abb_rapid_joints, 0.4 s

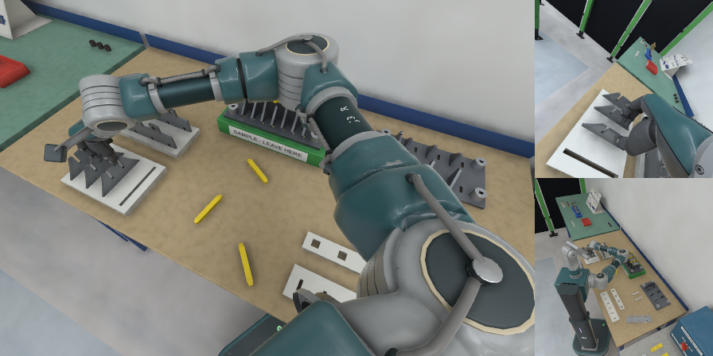R joints 85 27 -92 93 55 -54 48, 616 57 95, 8 5 -100, 87 49 9, 20, tips 15 29 125, 24 64 125, 6 64 126, -10 40 66, -21 39 60. Torso joints 683. Base. Head -35 56. Camera 113 -43 542, 46 -32 -83, -57 -82 0
MoveAbsJ [85.1,26.9,-92.2,93.5,55.2,-53.8,48.5], vmax, fine, tool0;
g_MoveTo 19.8;
Set_thumb [14.9,29.3,124.5];
Set_index [24.0,64.2,125.4];
Set_middle [6.3,63.9,125.7];
Set_ring [-9.5,40.4,65.6];
Set_little [-20.9,38.7,59.9];
Set_torso [682.9];
Set_base [0.0,0.0,0.0];
Set_head [-35.0,56.0];

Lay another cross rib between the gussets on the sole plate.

MoveAbsJ [83.9,26.6,-92.5,93.1,53.6,-53.5,49.6], vmax, fine, tool0;
g_MoveTo 18.9;
Set_thumb [15.2,30.1,124.5];
Set_index [23.9,64.2,125.3];
Set_middle [6.3,62.9,125.7];
Set_ring [-9.6,40.4,65.1];
Set_little [-20.7,38.6,60.0];
Set_base [0.2,0.2,0.0];
